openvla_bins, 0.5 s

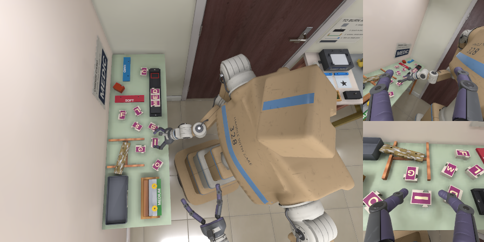R -154 108 1203, -75 23 62, -3 -95 31, 64, tips 0 -41 146, 0 40 147. L 73 282 780, -37 -87 34, 86 -46 -23, 126, tips 0 75 146, 0 -74 147. Base. Camera 1258, 7 -32 -95

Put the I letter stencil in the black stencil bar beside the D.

127 126 129 128 128 128 131 128 128 128 128 128 128 127 125 129 128 128 128 255 128 128 128 128 128 128 126 143 124
